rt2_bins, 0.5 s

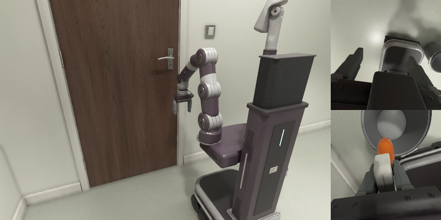R 200 -348 479, 0 0 -100, -99 13 0, 33. L 358 207 703, 0 0 -100, 0 -100 0, 94. Camera -693 715 1199, 87 -32 -39, -35 -94 -1

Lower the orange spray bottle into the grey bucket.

0 80 77 129 128 128 128 183 128 128 128 128 128 128 0
